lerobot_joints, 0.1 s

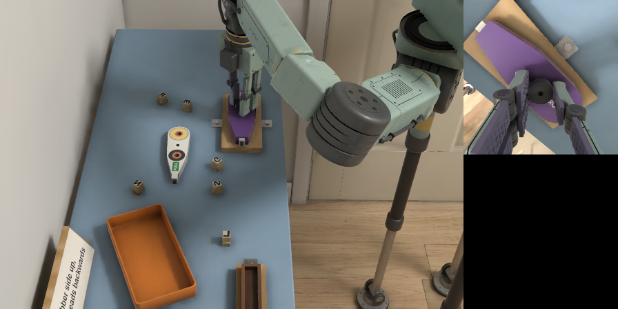R joints -44 109 73 129 64 91 62, 535 -149 58, 0 0 -100, 50 -86 0, 25. Torso joints 558. Camera 858 862 914, -21 -70 -69, -96 28 0
{"j1.pos": -44.1, "j2.pos": 108.9, "j3.pos": 72.5, "j4.pos": 129.1, "j5.pos": 64.4, "j6.pos": 90.7, "j7.pos": 61.6, "grip.pos": 21, "t1.pos": 557.6}

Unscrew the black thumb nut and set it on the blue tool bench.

{"j1.pos": -44.0, "j2.pos": 109.2, "j3.pos": 72.9, "j4.pos": 128.7, "j5.pos": 64.0, "j6.pos": 90.5, "j7.pos": 35.5, "grip.pos": 17, "t1.pos": 557.7}
